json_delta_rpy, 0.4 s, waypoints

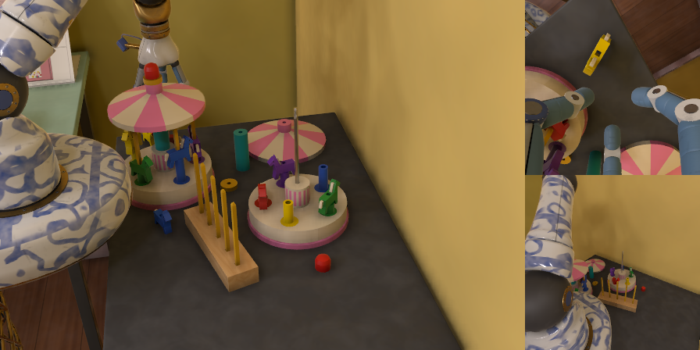R 302 433 113, -1 0 -100, 90 43 -1, 43, tips 0 -29 147, 26 15 147, -25 15 147. Base. Camera 313 -905 759, 12 83 -55, 98 -18 -4

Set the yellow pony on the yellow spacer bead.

{"arm": {"position": {"x": -39.8, "y": 9.5, "z": -45.8}, "rotation": {"roll": -0.2, "pitch": -0.4, "yaw": -2.1}, "thumb": {"thumb_x": 0.0, "thumb_y": -0.1, "thumb_z": 0.0}, "index": {"index_x": 0.1, "index_y": 0.0, "index_z": -0.1}, "middle": {"middle_x": -0.1, "middle_y": 0.0, "middle_z": 0.0}}}
